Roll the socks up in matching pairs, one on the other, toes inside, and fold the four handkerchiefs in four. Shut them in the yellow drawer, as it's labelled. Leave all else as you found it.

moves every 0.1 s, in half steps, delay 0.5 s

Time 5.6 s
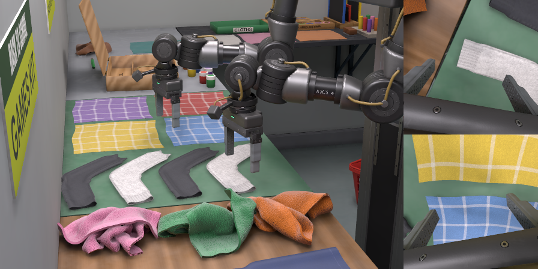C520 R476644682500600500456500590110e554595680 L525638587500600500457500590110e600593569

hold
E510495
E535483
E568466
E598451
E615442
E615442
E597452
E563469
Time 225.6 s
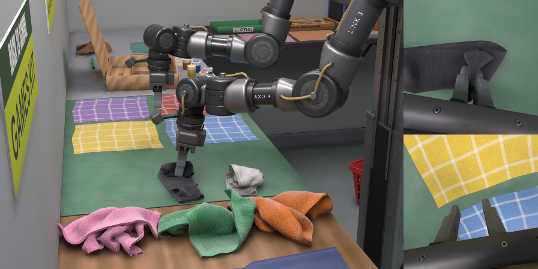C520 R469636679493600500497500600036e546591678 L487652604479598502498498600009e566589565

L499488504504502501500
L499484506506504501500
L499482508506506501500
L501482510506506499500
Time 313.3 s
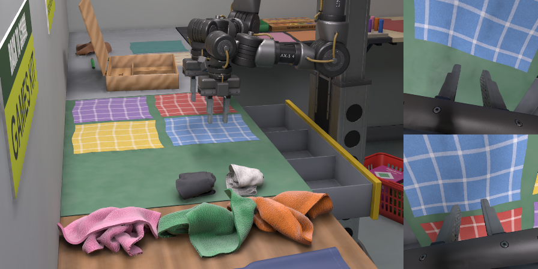C520 R501639717495600499403495478033e538593787 L513639664495600498597505522033e591596676

R495500515500506500500 L485500514500504500500 B500500505
R496500511 L488498511500504500500
R497500509500504500500 L490500509
R497500508 L495500507500502500500
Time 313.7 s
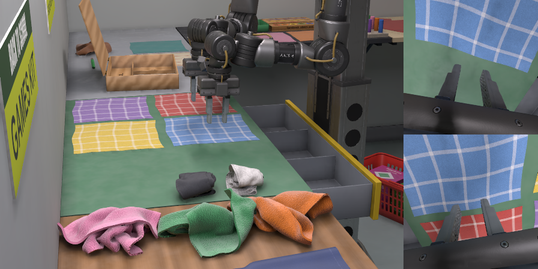C520 R501639718495600499403495478033e537594788 L512639664495600499598505521033e591595676

L497500503
hold
hold
R502506501 L501506504
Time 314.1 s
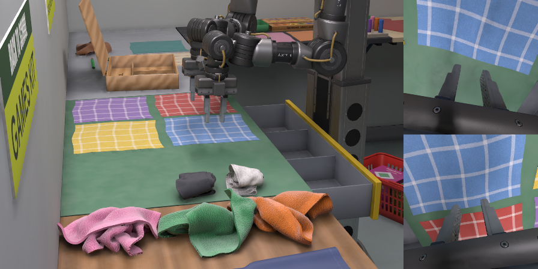C520 R500639719495600499402495480033e536594789 L510639665495600499598505519033e589595677

R504514501501500498500 L501516509501500498500
R508526503501500496500 L501526515501500496500
R508534503499502496500 L502534518501502496500
R509542503499502496500 L503540520499502496500
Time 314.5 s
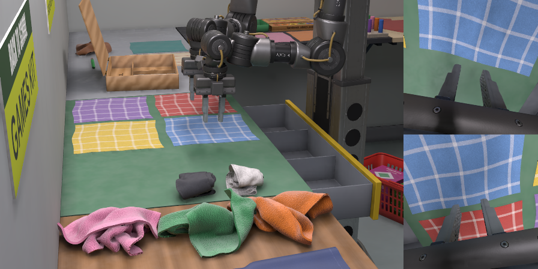C520 R500639720495600499402495482033e537594790 L510639666495600499598505518033e588595677

R509542503501500496500 L503542520499502496500
R508536503501500496500 L502538518501500496500
R506530502 L502530513
R502522501 L500522506
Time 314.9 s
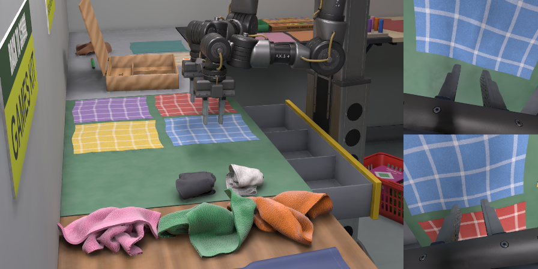C520 R500642721496600499402496482033e538594790 L510642668496600500598504518033e588595678

R502516501 L501516503
R500512500 L500512500
R500510500 L500510500
R500508500 L500508500
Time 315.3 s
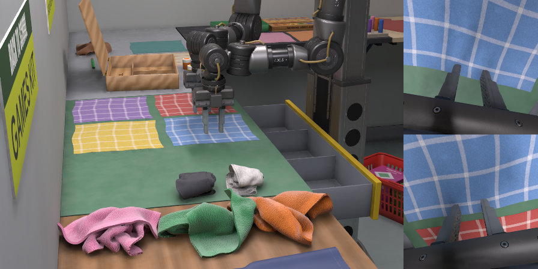C520 R502650721499600500402499482033e541595789 L510650672500600500598500517033e588595679

R500506500
L500502500
R499502502501500498497 L501502498500500500497
L501502498500500500496
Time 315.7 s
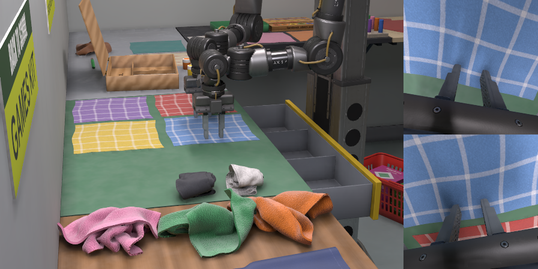C520 R502654721500600500402500482033e542595788 L510654673500600500598500518033e588595680

L500502500500500500509
hold
hold
hold
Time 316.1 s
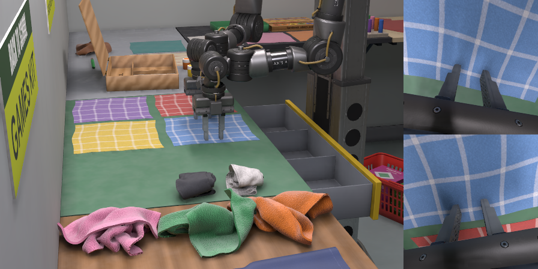C520 R502655721500600500402500482033e542595788 L510655673500600500598500518033e587595680

hold
hold
R500502500500500500496 L500502500500500500494
hold
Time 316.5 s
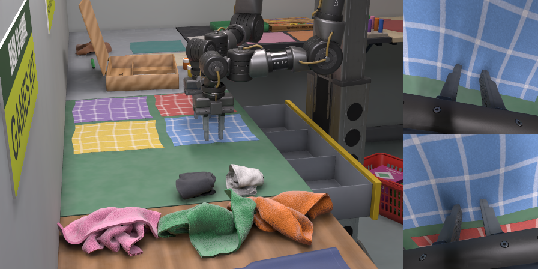C520 R502655721500600500402500482030e542594788 L510655673500600500598500518032e587595680

hold
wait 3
R500502500500500500497 L501502498500500500497
hold
hold
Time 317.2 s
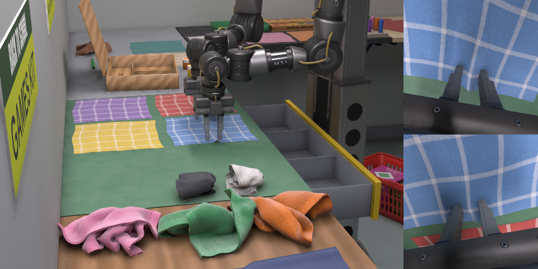C520 R502655721500600500402500482026e542594788 L510655673500600500598500518026e587595680

hold
R500502500500500500496 L500502500500500500497
hold
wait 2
R499502502500500500497 L500502500500500500496
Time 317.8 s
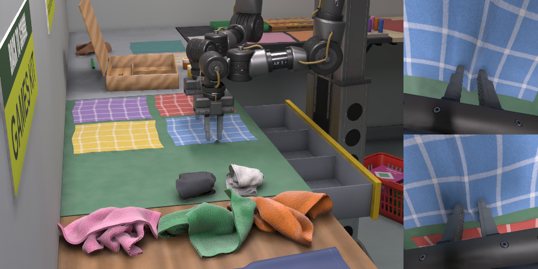C520 R502655721500600500402500482023e542594788 L510655673500600500598500517023e587595680

hold
hold
hold
R500502500500500500496 L500502500500500500497
hold
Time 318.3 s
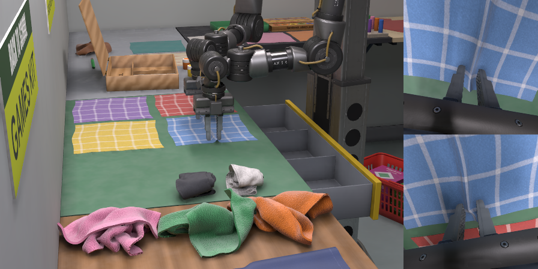C520 R502655721500600500402500482019e542594788 L510655673500600500598500517020e587595680

hold
hold
R500502500500500500494 L501502498500500500494
R500502500500500500494 L501502498500500500494
R499502502500500500495 L500502500500500500495
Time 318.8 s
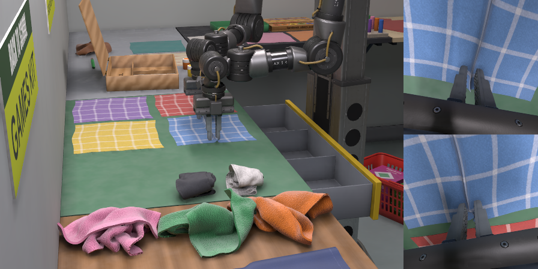C520 R502655721500600500402500482013e542595788 L510655673500600500598500517013e588595680

hold
hold
hold
hold
hold
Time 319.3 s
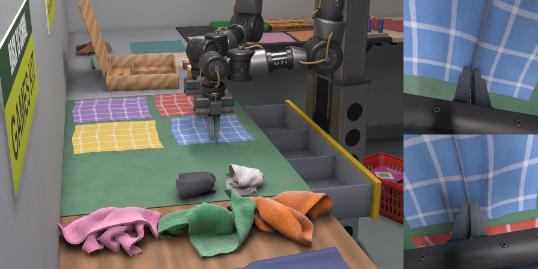C520 R502655721500600500402500482004e542595788 L510655673500600500598500517004e588595680

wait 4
R500496500 L499496497
R499490502 L498490499
R496480501501500503500 L496480499
R496472501 L496472499499500502500
R496466499499500502500 L496464499
R496462499499500502500 L496462499499500504500
R494462500501500504500 L494462498
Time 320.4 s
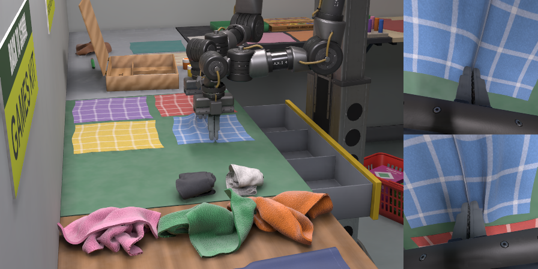C520 R502655721500600499402500482002e542595788 L510655673500600500598500517002e588595680

R492462499 L492464497499500502500
R487464500499500504500 L488464498499500504500
R485464499499500504500 L486464497499500504500
R482462498501500504500 L482462498499500504500
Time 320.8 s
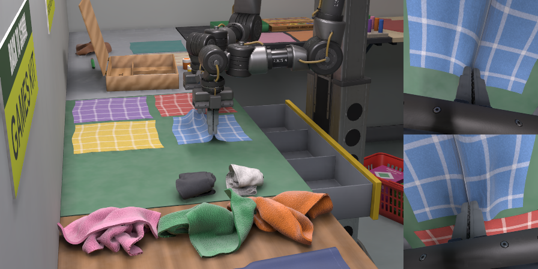C520 R501649721499600499402499482002e541595789 L509649673499600500598501517002e588595680

R478460496500500506500 L476458496500500506500
R474458495500500506500 L474458495500500506500
R472458496500500506500 L472458494498500506500
R472460496500502506500 L470460494498500506500
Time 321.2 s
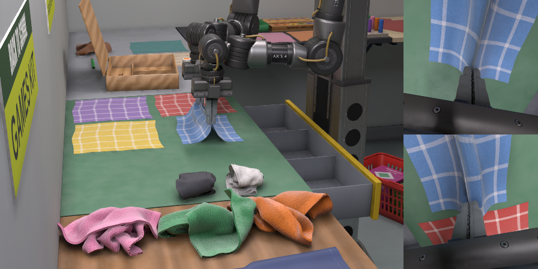C520 R500641721496600499402496482002e538594790 L508642672496600499598504517002e587595678

R472462496500502506500 L472462494498500506500
R474468495500500506500 L474466495500500506500
R478472496 L480472497498500506500
R485480499499500502500 L484480497499500504500
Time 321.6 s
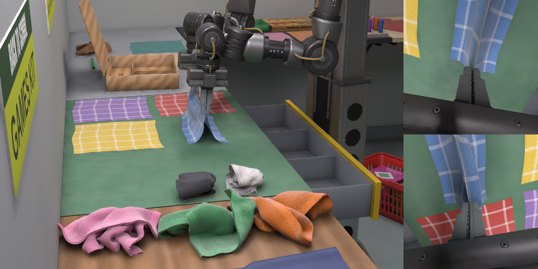C520 R496633720492600498402492482002e534594789 L503633672492600499598508517002e584594678

R490486499499500502500 L491488497
L496494499
R498498499 L498498499
hold
